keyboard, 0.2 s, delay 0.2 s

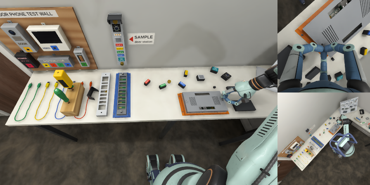R 498 630 345, -37 93 4, -40 -20 90, 2, tips 0 -9 132, 8 5 133, -7 4 132. Base. Camera 682, 0 85 52, 100 0 0

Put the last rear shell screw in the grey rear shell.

> s1 e1 l7 x2
